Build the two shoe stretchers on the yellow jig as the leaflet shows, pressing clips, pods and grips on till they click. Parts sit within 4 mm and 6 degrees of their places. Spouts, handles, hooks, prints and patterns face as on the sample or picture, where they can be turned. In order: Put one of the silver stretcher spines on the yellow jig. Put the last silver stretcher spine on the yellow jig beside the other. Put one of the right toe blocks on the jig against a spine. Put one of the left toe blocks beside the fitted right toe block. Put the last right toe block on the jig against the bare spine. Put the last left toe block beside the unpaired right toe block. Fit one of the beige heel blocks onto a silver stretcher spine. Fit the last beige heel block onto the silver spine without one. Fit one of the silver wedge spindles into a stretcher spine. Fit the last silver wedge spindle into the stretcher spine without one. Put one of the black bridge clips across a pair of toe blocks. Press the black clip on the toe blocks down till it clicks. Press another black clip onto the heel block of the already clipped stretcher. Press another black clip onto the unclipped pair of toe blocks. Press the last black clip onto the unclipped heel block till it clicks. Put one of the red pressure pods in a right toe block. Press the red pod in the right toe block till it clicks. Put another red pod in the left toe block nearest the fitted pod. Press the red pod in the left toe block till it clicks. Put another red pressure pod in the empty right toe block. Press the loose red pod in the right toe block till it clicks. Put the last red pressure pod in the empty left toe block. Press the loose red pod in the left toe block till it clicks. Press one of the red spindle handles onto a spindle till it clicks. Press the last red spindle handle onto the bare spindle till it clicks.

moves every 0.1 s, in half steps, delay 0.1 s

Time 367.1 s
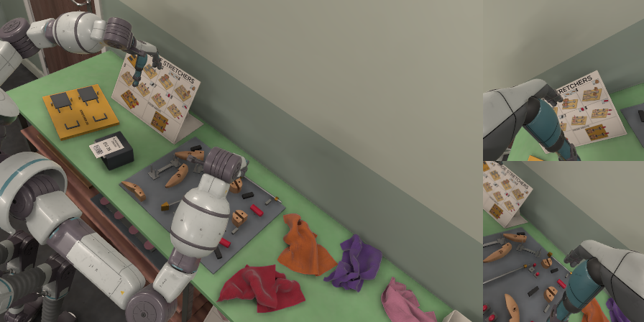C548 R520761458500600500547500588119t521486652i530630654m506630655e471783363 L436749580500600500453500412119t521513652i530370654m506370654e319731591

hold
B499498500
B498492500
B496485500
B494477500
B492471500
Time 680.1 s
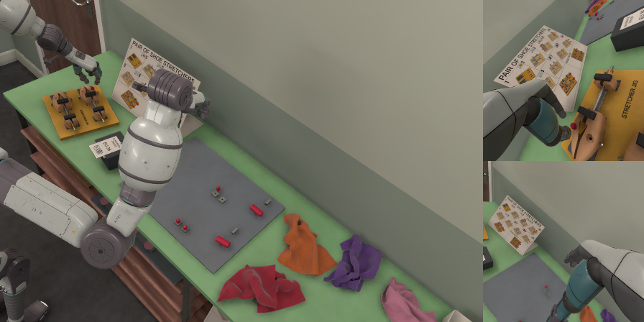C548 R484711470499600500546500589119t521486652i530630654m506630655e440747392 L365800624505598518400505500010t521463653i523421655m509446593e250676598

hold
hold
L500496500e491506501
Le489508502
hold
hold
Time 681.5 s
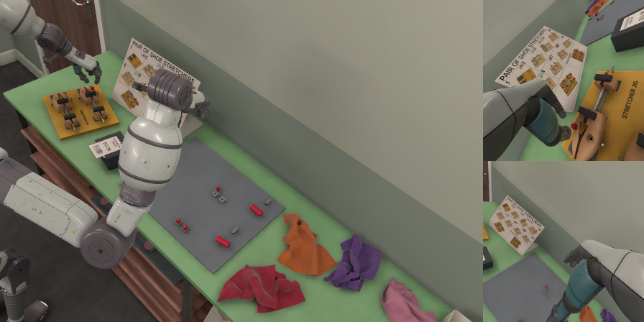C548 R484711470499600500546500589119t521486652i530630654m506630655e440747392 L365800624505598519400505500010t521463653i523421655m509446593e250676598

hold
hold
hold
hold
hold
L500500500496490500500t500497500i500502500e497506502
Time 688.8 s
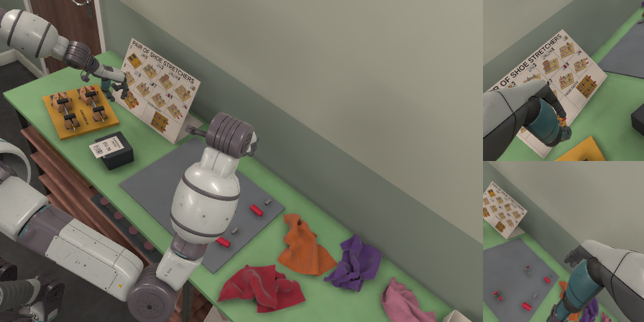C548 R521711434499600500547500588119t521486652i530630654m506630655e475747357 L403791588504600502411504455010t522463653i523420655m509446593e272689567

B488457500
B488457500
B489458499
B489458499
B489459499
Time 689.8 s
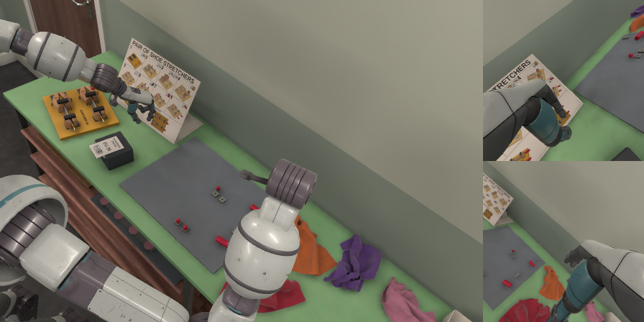C548 R553711403499600500547500588119t521486652i530630654m506630655e507747327 L435791558504600503411504456010t522463653i523420655m509446593e304689538

B491468500
B492470500
B492473500
B493475499
B494478500
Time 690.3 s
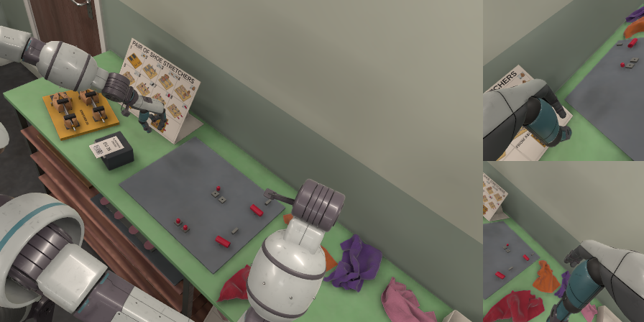C548 R564711392499600500547500588119t521486652i530630654m506630655e519747315 L447791547504600503410504456010t522463653i523420655m509446593e317689526

B495480500
B495483500
B496486500
B497489500
B498492500
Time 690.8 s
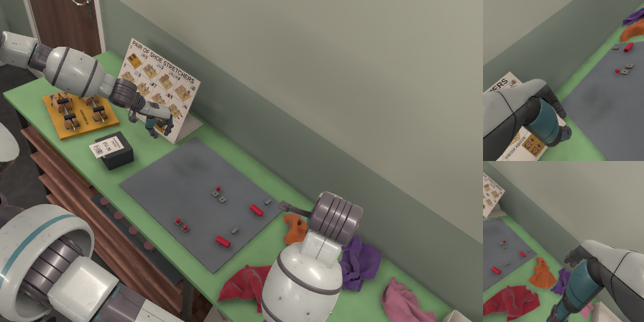C548 R571711386499600500547500588119t521486652i530630654m506630655e526747308 L454791540504600503410504456010t522463653i523420655m509446593e324689519

B499495500
hold
hold
hold
hold
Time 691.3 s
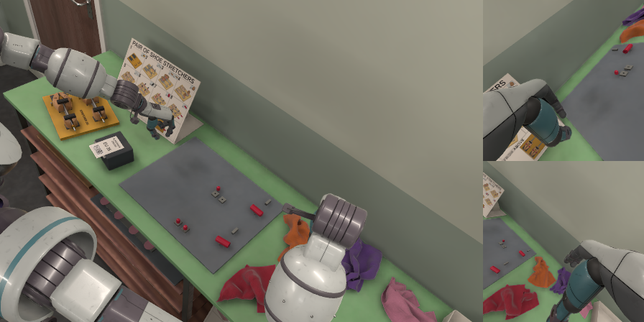C548 R573711385499600500547500588119t521486652i530630654m506630655e528747307 L455791539504600502410504456010t522463653i523420655m509446593e326689518

hold
hold
hold
hold
L503498489
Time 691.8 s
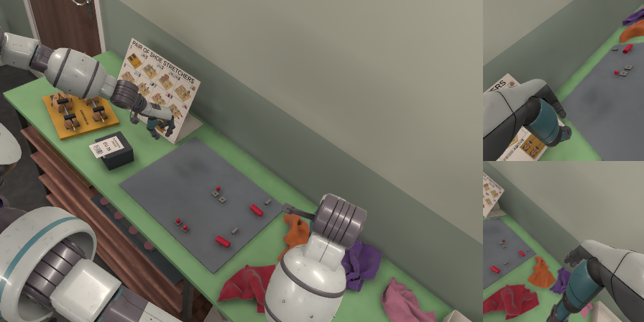C548 R573711385499600500547500588119t521486652i530630654m506630655e528747307 L455791539504600502410504456010t522463653i523420655m509446593e326689518

L506496475
L514500457504498502500
L520506439506494503500
L527510419509492504500
L530512406510492506500
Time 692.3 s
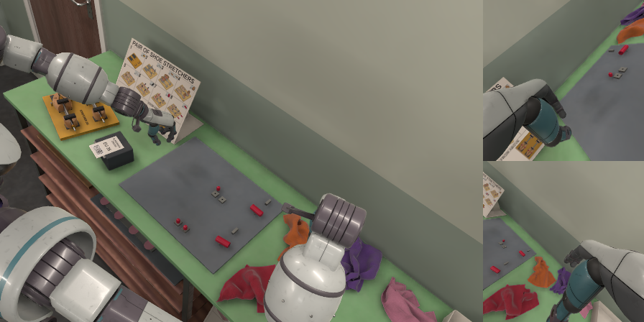C548 R572711385499600500547500588119t521486652i530630654m506630655e528747307 L458791530502600505412505453010t522463653i523420655m509446593e328690518

L535516394511490507500
L538516387511490507500e586510496
L537518383511490507500e595508492
L536516384512490509500e606506486
L536520384512490509500e618512479
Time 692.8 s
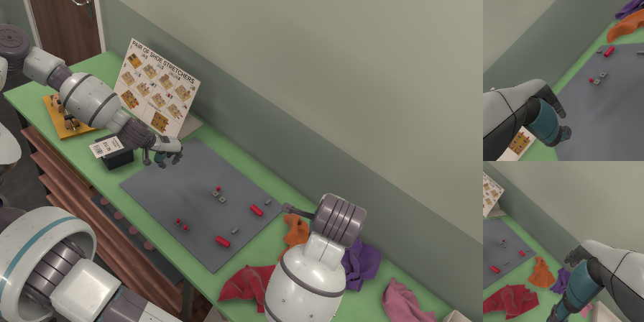C548 R572711385499600500547500588119t521486652i530630654m506630655e528747307 L466795503496599515416505446010t522463653i523420655m509446593e344693518

L537518385512490509500
L537522385511490510500
L537520385511490510500
L535522391511490510500
L533524399510490508500
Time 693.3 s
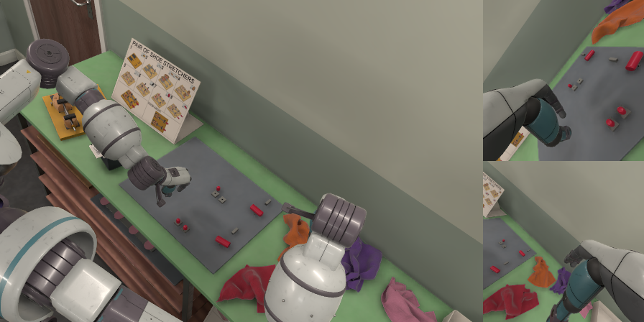C548 R572711385499600500547500588119t521486652i530630654m506630655e528747307 L475800474487596524421504439010t522463653i523420655m509446593e374697510

L526530417509492507500
L520534439509494507500e568550462
L510536466505496504500e531566482
L504532486e507558496
L498520501
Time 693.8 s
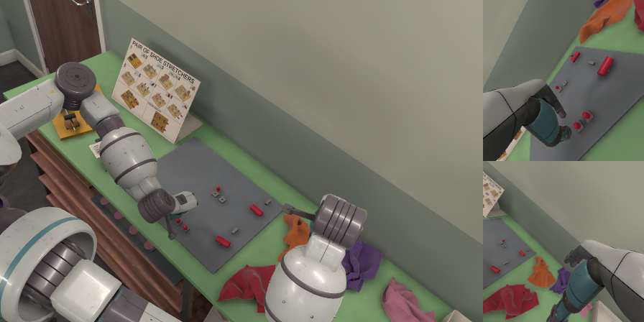C548 R573711384499600500547500588119t521486652i530630654m506630655e528747307 L480808458480594529424504435010t522463653i523420655m509446593e395708500

hold
hold
hold
hold
L500508500
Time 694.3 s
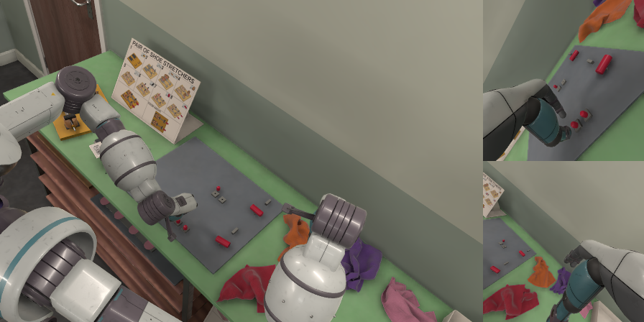C548 R572711384499600500547500588119t521486652i530630654m506630655e528747307 L480809458481594529424504435010t522463653i523420655m509446593e395712500

L501516497
L500522496
L500524496
L501522497e501526497
L502518499t500499500i500502500e496532500
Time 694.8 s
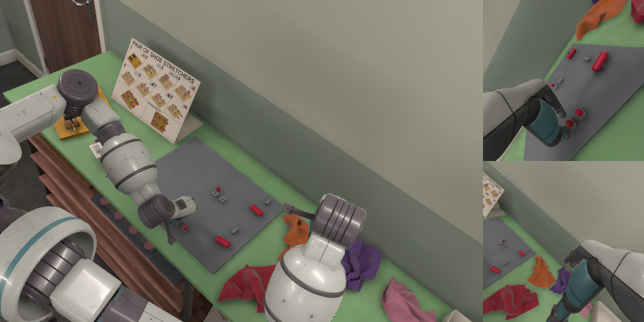C548 R572711385499600500547500588119t521486652i530630654m506630655e528747307 L480814458480594529424504435010t522463653i523420655m509446593e396714499

L500512500t500498500i500503500e496524500
L498510501t501494499i501506499m500500498e499512498
Lt499500500i500501500m499500500e499504498
L500502500t499500500m500500501
Lm500500501
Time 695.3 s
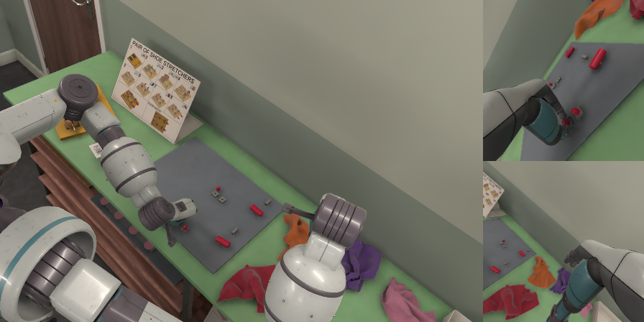C548 R572711385499600500547500588119t521486652i530630654m506630655e528747307 L480816458481594529424504435005t522460653i524424655m508446592e395719499

Li500501500
Lt500496500i500505500
hold
Li501505500
Lt500499500i500503499
Lt501495499i501507498m500500498
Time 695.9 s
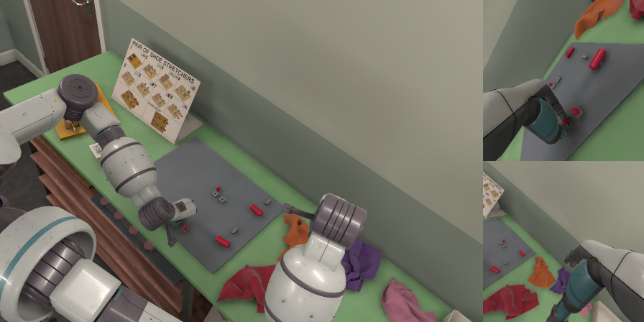C548 R572711385499600500547500588119t521486652i530630654m506630655e528747307 L480816458481594529424504435003t521459653i524427655m509446593e395719499

Lt502490497i502510496m500501496
Lt502488496i502511496
Lt502487496i502511496m500500496
Lt501488497m500500496
Lm500500496
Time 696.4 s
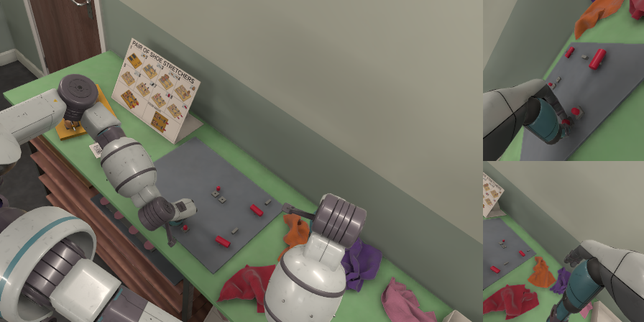C548 R572711385499600500547500588119t521486652i530630654m506630655e528747307 L480816458481594529424504435000t521458653i524428655m509446588e395719499

L500494500m500500496
L500490500
L500482500m500500496
L500476500501500502500
L500466500m500500496
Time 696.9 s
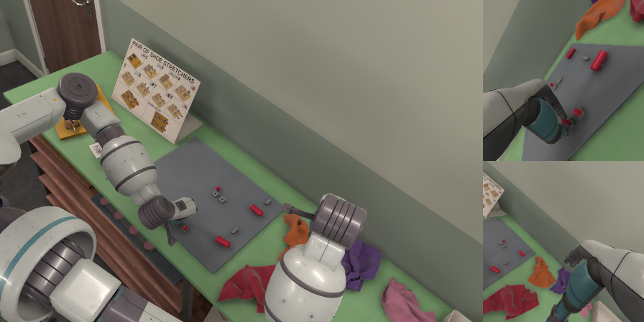C548 R572711385499600500547500588119t521486652i530630654m506630655e528747307 L480814457481594529424504435001t521458653i524428655m509446583e395718500

L500462500
L500472500
Lm500498499
hold
hold
L500488500
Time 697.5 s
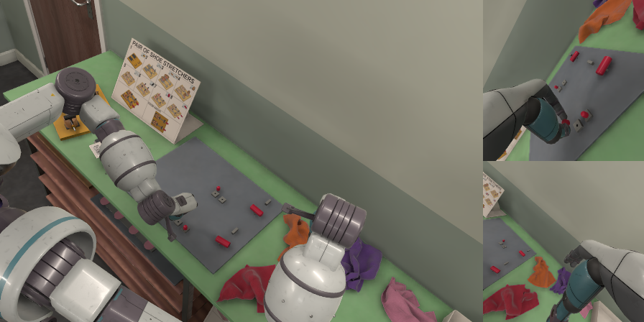C548 R572711385499600500547500588119t521486652i530630654m506630655e528747307 L480808457480594529424504435001t521458653i524428655m509445579e394713500

L498472501
L495452508500498500500
L487446517500496500500
L471446541500494500500
L453458562500492500500
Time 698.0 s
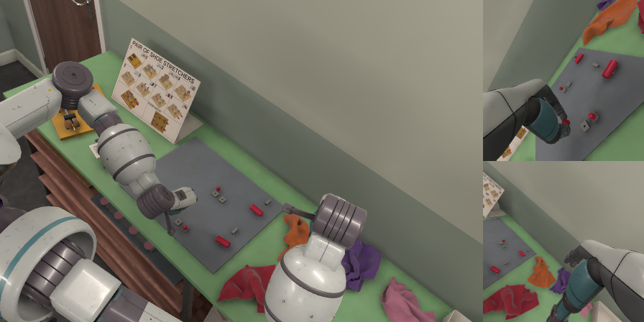C548 R573711385499600500547500588119t521486652i530630654m506630655e528747307 L479800459480594529425504434001t521458653i524428655m509444579e392708502

L438468581500492500500e413476545
L429478588498492501500
L428484594498492501500
L428486594500492500500
L428488591500492500500t503488497
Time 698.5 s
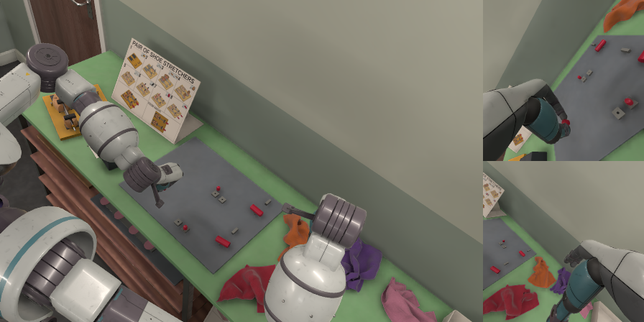C548 R572711385499600500547500588119t521486652i530630654m506630655e528747307 L464792479478594527429504429001t521458653i524428655m509444579e371701512

L428490591500492500500
L428492594500492500500
L428494594500492500500
L428494594500490500500
L428494594500490500500
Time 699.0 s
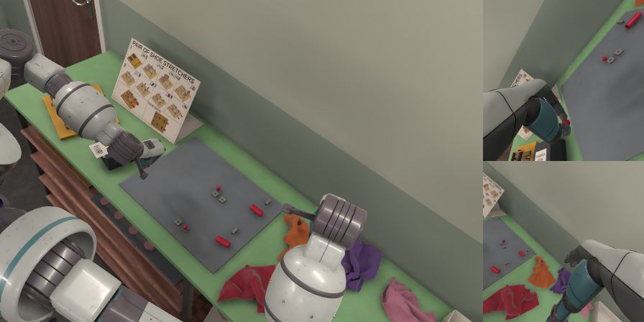C548 R572711385499600500547500588119t521486652i530630654m506630655e528747307 L445790502477594525434504425001t522458653i524428655m509444579e344697518

L428496594500492500500
L427494592502492499500
L427496592502492499500
L427496592500492500500e413494491
L428496594500492500500e418490488
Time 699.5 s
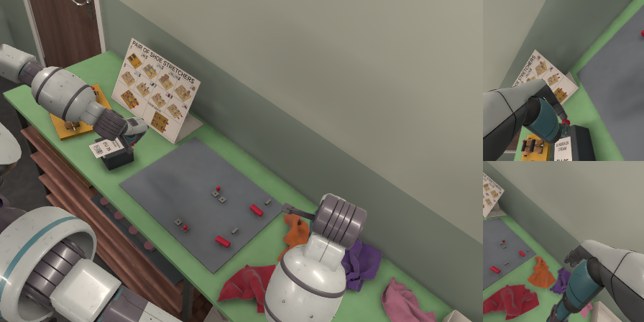C548 R572711385499600500547500588119t521486652i530630654m506630655e528747307 L427788526476594524440505420001t522458653i524428655m509444579e319696518

L429496593500492500500e425492487
L429498593500492500500e426498486
L427500592500492500500e428504484
L428496594502492499500e434504483
L427498592502492499500e446502483
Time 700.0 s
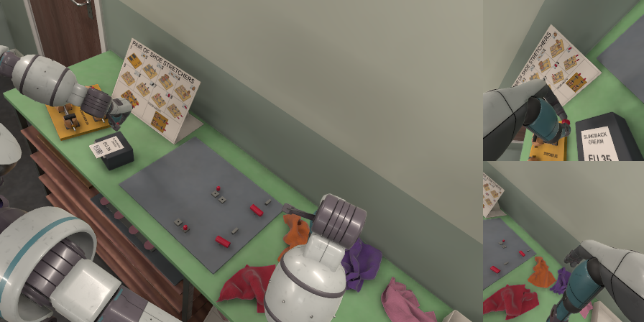C548 R573711385499600500547500588119t521486652i530630654m506630655e528747307 L409788549474594521446504416001t522458653i524428655m509444579e300695515

L429498593502492499500
L428498591500492500500
L427502592500492500500
L428500594502492499500
L428502594502492499500e473502490
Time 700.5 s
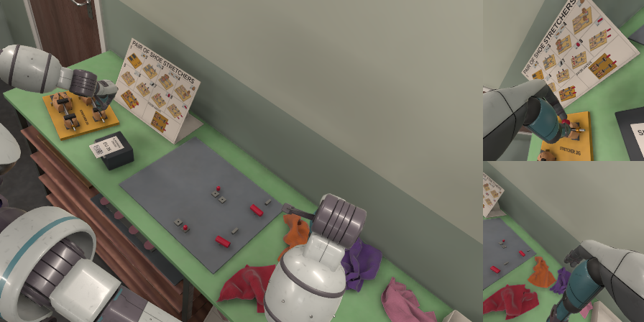C548 R572711385499600500547500588119t521486652i530630654m506630655e528747307 L390787573473594519452504412001t522458653i524428655m509444579e287696511

L427502592502492499500
L427504592500492500500
L429504593500492500500
L429510593502494499500
L428516591502494499500e501512502
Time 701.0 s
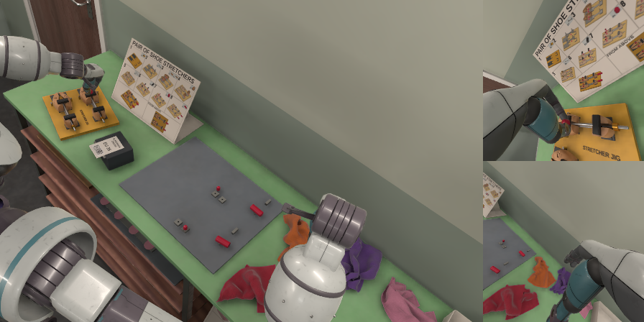C548 R572711385499600500547500588119t521486652i530630654m506630655e528747307 L372788597472594517458504409001t522458653i524428655m509444579e282697509

L432524585502492499500e506512503
L443536573502492499500e513518506
L461552548502494499500e517524509
L480558526502496499500
L496550509
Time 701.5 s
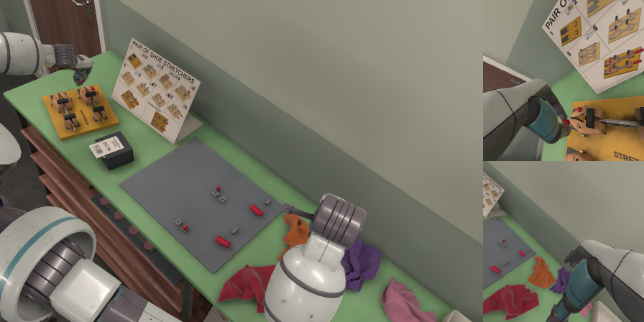C548 R572711385499600500547500588119t521486652i530630654m506630655e528747307 L357796616472595515464504407001t522458653i524428655m509444579e284702510

L498542501
L501522497
hold
L500500500
hold
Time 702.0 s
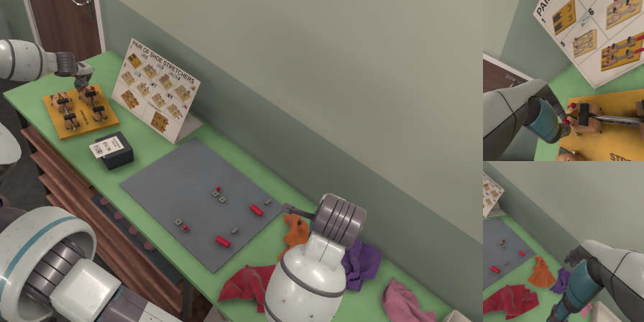C548 R572711385499600500547500588119t521486652i530630654m506630655e528747307 L356804617472595516465505406001t522458653i524428655m509444579e286705511

hold
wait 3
L500498500
hold
hold
hold
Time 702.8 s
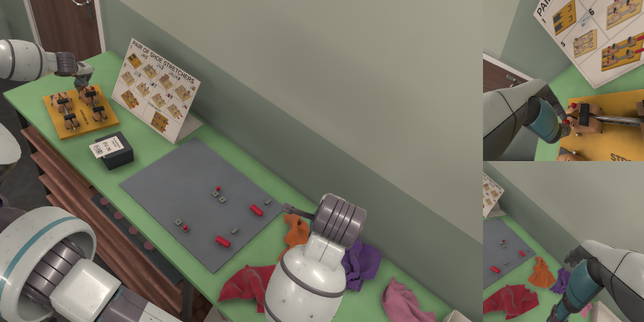C548 R572711385499600500547500588119t521486652i530630654m506630655e528747307 L356804617472595516465505406001t522458653i524428655m509444579e286705511

L500504500499500503500
L499508498498500504500
L501512497
L502512499
L502512499
L500510500
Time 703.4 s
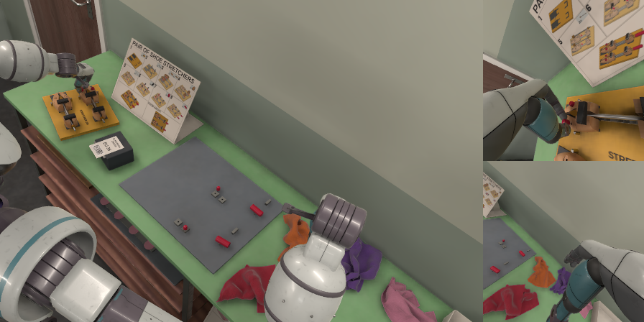C548 R572711385499600500547500588119t521486652i530630654m506630655e528747307 L356806617470594515465503406001t522458653i524428655m509444579e287706512

L500508500
L501508502t502488496i501511497
L500508500
L500508500
hold
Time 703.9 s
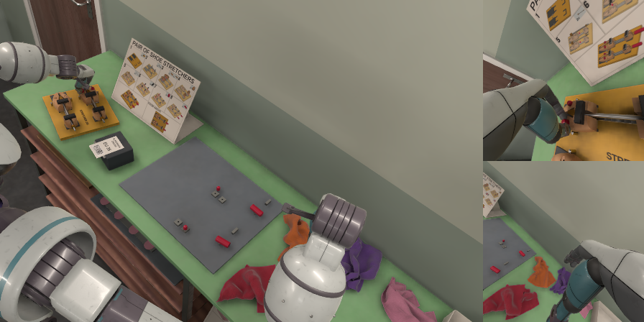C548 R572711385499600500547500588119t521486652i530630654m506630655e528747307 L356808617470594515465504406001t522457653i524427655m509444579e288707512

hold
hold
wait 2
L499504498
L499502498t501491498i501508498
Lt500497499i500503499
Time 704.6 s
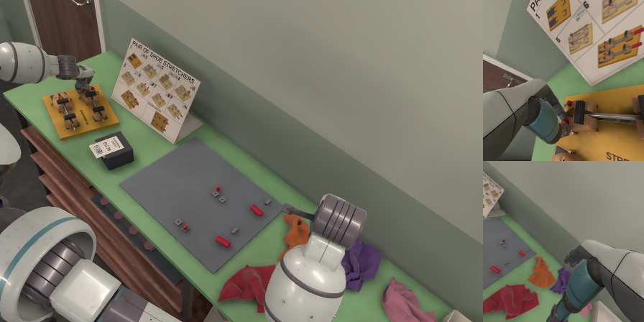C548 R572711384499600500547500588119t521486652i530630654m506630655e528747307 L356808617470594515465504406001t522457653i524427655m509444579e288707512

L500502500t500501500i500500499
Li500499500
Lt500501500
L500500500i500499500
Lt501503500i500497500
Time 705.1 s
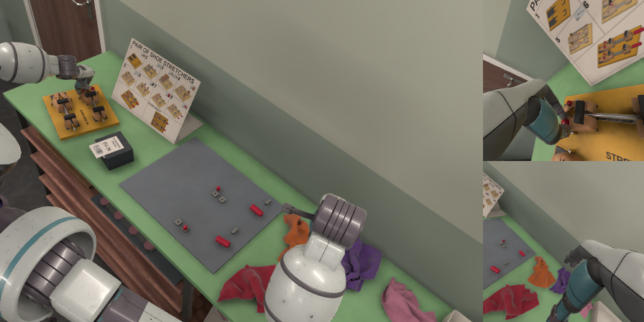C548 R572711385499600500547500588119t521486652i530630654m506630655e528747307 L356808617470594515465504406004t521459653i524426655m509444579e288707512

Lt500505500i499495500
Lt500504500i499495500
Lt500501500m500501503
Li500499500m500501504
L500494500m500501509
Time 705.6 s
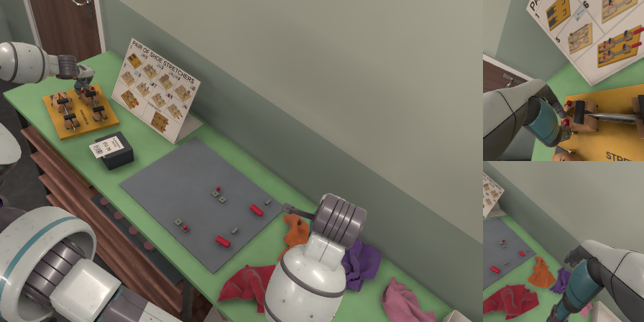C548 R572711385499600500547500588119t521486652i530630654m506630655e528747307 L356808617470594515465503406011t522463653i523420655m509445580e288707512

L500486500t500498500i501502500m500501512
L500476500i500503499m500500509
L500472500t500495499i501507498m500500503
L500480500t500499500i500502500m500500501
Lt500497500i500502500
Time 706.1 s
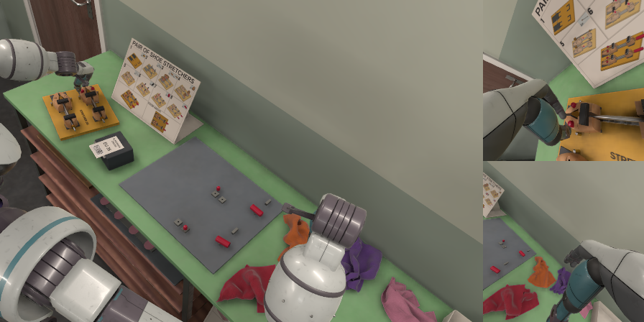C548 R572711385499600500547500588119t521486652i530630654m506630655e528747307 L356803617470594515465504406004t522460653i524425654m509446592e287705511

Lt500494499i500505499m500500497
Lt500501500i500499500m500500501
hold
L498500501498500497500t500500501i500499501
L497498502495500487500t500497501i500502501
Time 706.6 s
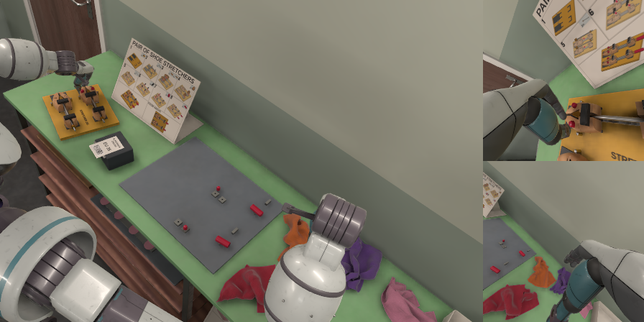C548 R572711385499600500547500588119t521486652i530630654m506630655e528747307 L356803617470594515465503406004t522459653i524424654m509446593e286705511

L495500503493500481500
L492502502493500476500t499495500i500504500
L494506501493500476500t500494500i501505500
L494506501493500476500i501505500
L495506503493500476500t500495500i501505500
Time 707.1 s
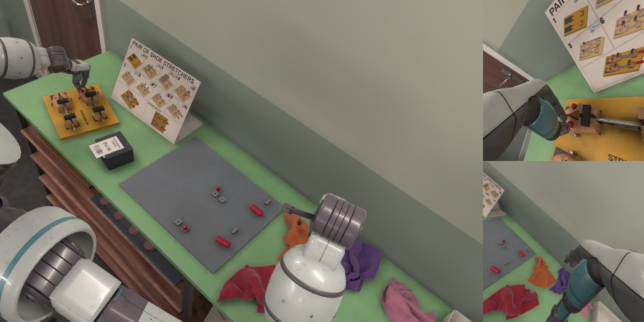C548 R572711385499600500547500588119t521486652i530630654m506630655e528747307 L356803617485598509465504406000t521454653i524429655m509446593e282707509

L495506503491502477500t500499500i500503500
L497508502494502482500t500493498i501507498m500500498
L498508501t501484494i502516494m500500496
L500512500t502476490i504523490
L500516500t502483494i503516494m500500496
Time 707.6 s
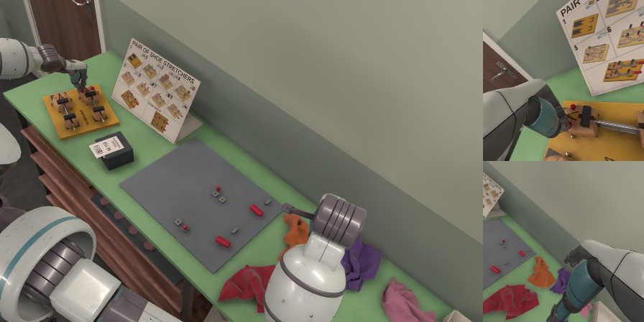C548 R572711385499600500547500588119t521486652i530630654m506630655e528747307 L355805618501600504465504406000t521449653i525434655m509446591e278709508

L500522500t503477491i504523490m500500496
L499530498m500500496e510502506
L499536498m500500496e509506504
L499542498m500500496
L497546499m500500496
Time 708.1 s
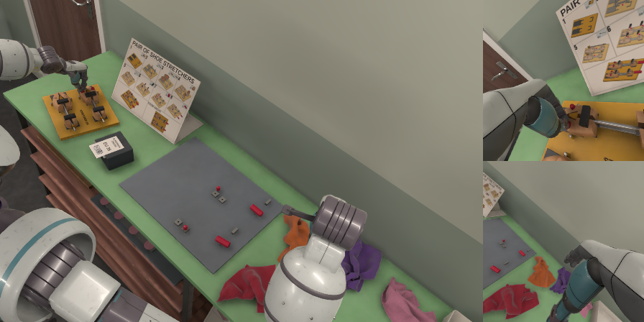C548 R572711384499600500547500588119t521486652i530630654m506630655e528747307 L356806618501600505465505406000t521448653i526435655m509446585e279709508

L497546499497500502500m500500496
Lm500499497
L498546501
L498546501497500502500m500499498
hold
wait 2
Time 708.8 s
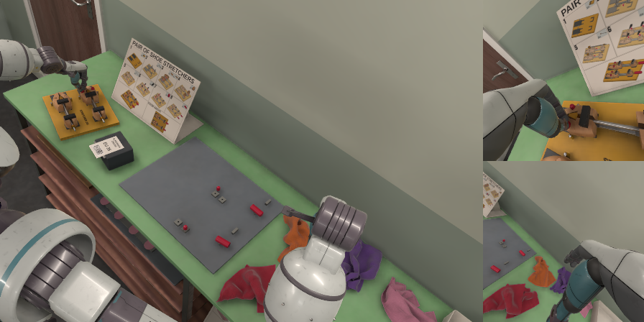C548 R572711383499600500547500588119t521486652i530630654m506630655e528747307 L356806618502600505466505406000t520447653i526435655m509445578e279710508

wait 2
L498530501
L498514501i503522490
L500494500t503487495i502514494m500500504
L501472497t501495498i500506497m500501507
L507450491t501506500i499495500m500501513
L517436478501502502500t500511500i498491500
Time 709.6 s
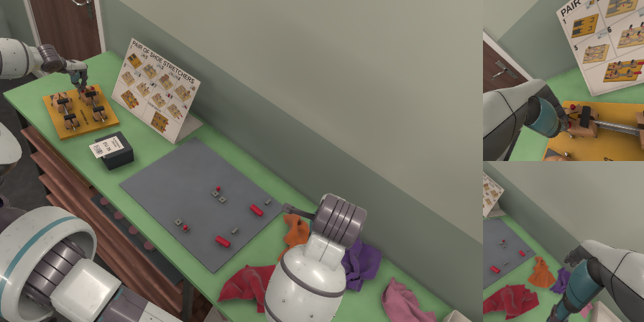C548 R573711385499600500547500588119t521486652i530630654m506630655e528747307 L356805618501600504466504406000t521448653i526434655m509445580e278709508

L539452452502506503500t500513501i498489501m500500507e487470494
L558472429501508506500t501511501i499490501m500500503
L569490413501508506500i499494500
L574494410500506504500
L577500406500508504500t500501500
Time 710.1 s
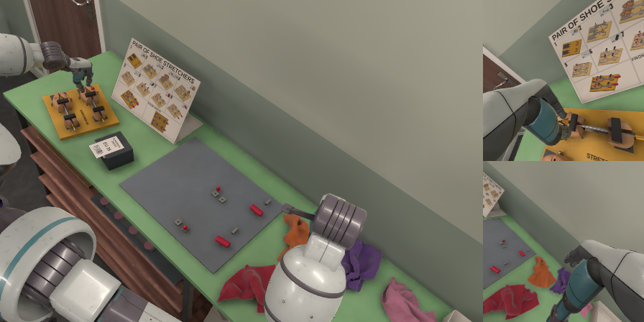C548 R572711384499600500547500588119t521486652i530630654m506630655e528747307 L366793604498600506461505408008t521462653i523422655m509446593e274703505

L577498406500508504500e513490506
L576502404501508506500
L577500406501508506500
L577506406501508506500
L575504407500508504500e535496516
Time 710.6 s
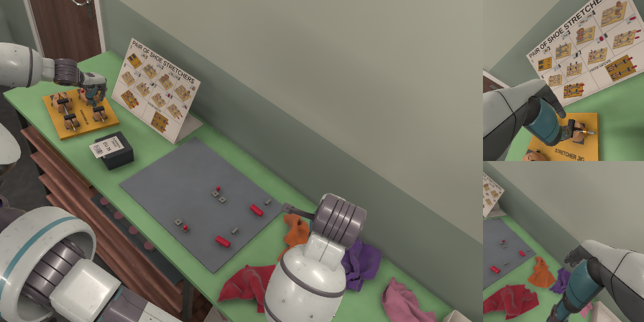C548 R572711384499600500547500588119t521486652i530630654m506630655e528747307 L385793580494599508455505411009t522463653i523421655m509446593e276702507

L577504406500508504500e542494519
L575502407500508504500e547494521
L576504404501508506500e553498522
L575502407503508505500e562498522
L577504406503508505500e564498522
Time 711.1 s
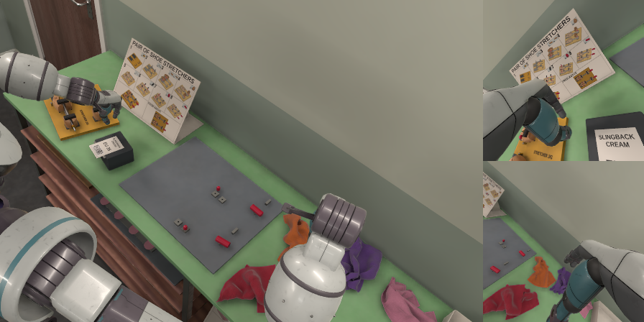C548 R572711385499600500547500588119t521486652i530630654m506630655e528747307 L401793559491599510450504414009t522463653i523421655m509446593e286701511

L577506406500508504500e572500523
L576508404500508504500e580502522
L577504406503508505500e587500521
L577504406503508505500e590500519
L576506404503508505500e600504515
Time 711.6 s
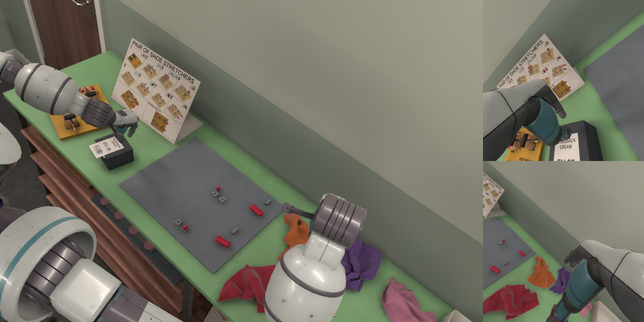C548 R572711385499600500547500588119t521486652i530630654m506630655e528747307 L422794533488598514443505418009t522463653i523421655m509446593e305700517

L575506407503508505500e602504512
L577506406503508505500e609506508
L577506406502508503500e609506503
L576506404502508503500
L574506405503508505500
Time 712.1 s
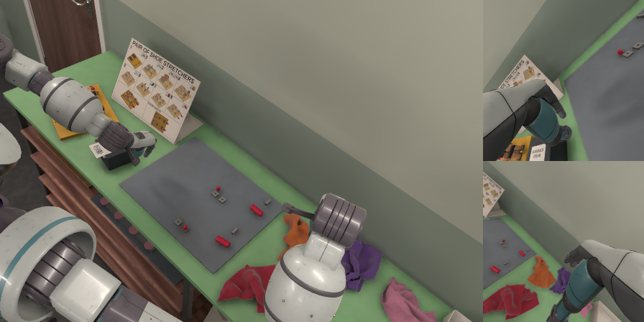C548 R572711385499600500547500588119t521486652i530630654m506630655e528747307 L441795509485597518437505422009t522463653i523421655m509446593e332702519

L574506405503508505500
L575506407503508505500
L575508407503508505500
L575508407505508504500
L576510404504508502500
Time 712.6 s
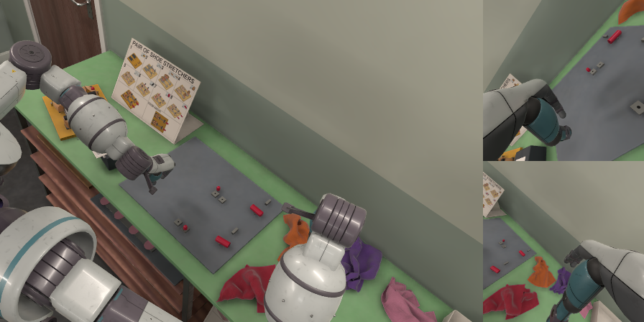C548 R572711385499600500547500588119t521486652i530630654m506630655e528747307 L460796485482596522432504427009t522463653i523421655m509446593e361705515

L576512404504508502500
L574514405504508502500
L571516412504508502500
L565522417504508502500e584544450
L550532435502506503500e554582461
